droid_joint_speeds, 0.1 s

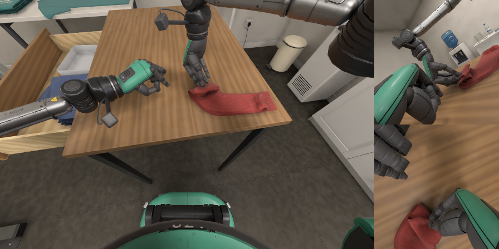R joints 113 13 -103 67 105 -91 17, 530 -44 868, -58 -40 -71, 58 41 -70, 0, tips 15 36 126, 22 49 125, 6 52 127, -13 47 122, -27 49 110. L joints 64 73 -69 126 -26 2 97, 500 69 891, 41 -58 -70, -42 57 -71, 0, tips 21 -44 81, 17 -48 125, 6 -44 74, -10 -40 66, -22 -39 60. Torso joints 162. Base. Head 0 46. Camera 177 0 1185, 51 0 -86, 0 -100 0

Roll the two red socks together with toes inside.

[0.16, 0.50, 0.03, 0.80, -0.21, 0.51, 0.30, 1.00, 0.000, 0.000, 0.000, 0.000, 0.000, 0.000, 0.000, 0.000, 0.000, 0.000, 0.000, 0.000, 0.000, 0.000, 0.000, 0.02, 0.00, -0.02, 0.01, 0.00, -0.01, 0.00, 1.00, 0.000, 0.000, 0.000, 0.000, 0.000, 0.000, 0.000, 0.000, 0.000, 0.000, 0.000, 0.000, 0.000, 0.000, 0.000, -0.001, 0.000, 0.000, 0.00, 0.00, 0.00]
